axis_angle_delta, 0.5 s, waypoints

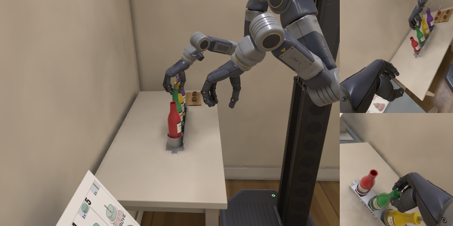R 459 1 217, 3 1 -100, 96 27 3, 20, tips 16 30 123, 23 64 125, 4 66 125, -13 58 121, -28 60 109. L 283 394 335, 0 0 -100, -87 49 0, 37, tips 15 -20 124, 21 -73 126, 4 -73 126, -12 -73 122, -27 -75 109. Base. Camera 348 1149 675, 11 -89 -44, -99 -9 -7

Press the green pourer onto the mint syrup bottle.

right position: -0.1 0.0 0.4; rotation: -0.37 0.93 0.00 1.6; gripper: 0.5; thumb: 0.5 3.8 -1.9; index: -0.3 -2.3 -0.9; middle: 0.1 -1.3 -0.4; ring: 0.0 0.0 0.0; little: 0.0 0.0 0.0
left position: 0.4 0.1 -0.1; rotation: 0.04 1.00 0.02 0.2; gripper: 3.7; thumb: 0.0 0.0 0.0; index: 0.0 -0.1 0.0; middle: 0.0 0.0 0.0; ring: 0.0 0.0 0.0; little: 0.0 0.0 0.0
base: 0.0 0.0 0.0
